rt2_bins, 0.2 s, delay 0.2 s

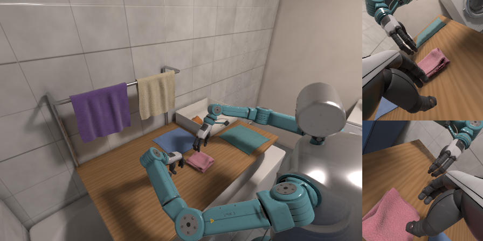R 580 63 117, 3 6 -100, -3 100 6, 50, tips 15 14 125, 21 79 125, 4 80 125. L 570 256 97, 2 -22 -97, -10 97 -22, 30, tips 15 -24 125, 21 -69 126, 4 -69 126. Base. Camera 99 693 762, 61 -60 -51, -71 -71 -1

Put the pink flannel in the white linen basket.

0 127 112 124 138 130 128 122 128 128 128 128 128 128 128 128 128 128 128 128 128 128 128 174 128 128 128 128 128 128 128 128 128 128 128 128
